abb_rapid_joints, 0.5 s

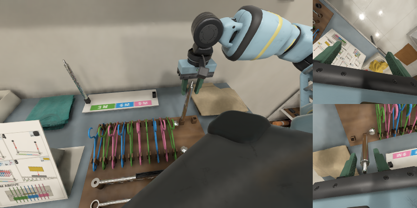R joints 147 77 -107 125 101 -96 77, 392 -367 233, -1 0 -100, 50 86 -1, 42. L joints 48 124 12 106 132 -107 21, 314 443 461, 0 0 -100, 0 100 0, 110. Torso joints 376. Base. Head -37 47. Camera 189 -48 538, 54 -41 -73, -61 -80 0
T_ROB_R: MoveAbsJ [147.1,77.1,-106.6,124.7,101.1,-95.7,77.5], vmax, fine, tool0;
T_ROB_R: g_MoveTo 42.2;
T_ROB_L: MoveAbsJ [47.5,124.0,11.8,106.1,132.0,-107.4,20.8], vmax, fine, tool0;
T_ROB_L: g_MoveTo 110.0;
Set_torso [376.1];
Set_base [0.0,0.0,0.0];
Set_head [-37.3,46.9];

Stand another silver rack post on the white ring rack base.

T_ROB_R: MoveAbsJ [145.9,77.5,-107.1,125.1,99.9,-94.5,77.5], vmax, fine, tool0;
Set_base [0.1,0.1,0.0];
